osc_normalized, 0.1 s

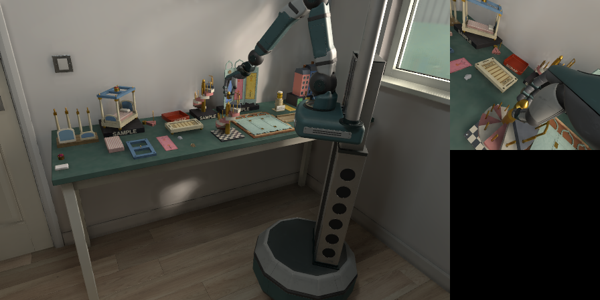R 503 -106 1026, 14 20 -97, 82 -57 0, 14, tips 16 30 124, 21 59 125, 4 60 125. Base. Camera 138 1390 1479, 22 -87 -45, -97 -26 3

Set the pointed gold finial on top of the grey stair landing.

[0.001, 0.000, -0.013, 0.000, 0.000, 0.000, 1.00, 0.000, 0.000, 0.000, 0.000, 0.000, 0.000, 0.000, 0.000, 0.000, 0.000, 0.000, 0.000]
